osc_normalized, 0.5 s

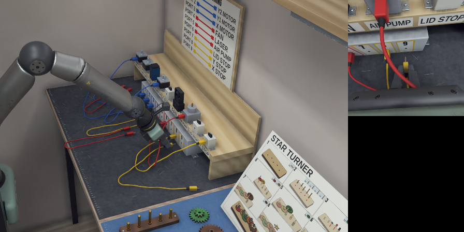R 6 -653 40, 5 -57 -82, -100 -9 0, 11. Camera -1267 -195 1025, 79 -30 -54, -33 -94 4

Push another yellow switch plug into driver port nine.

[-0.004, -0.149, 0.002, 0.012, 0.003, 0.000, 1.00]
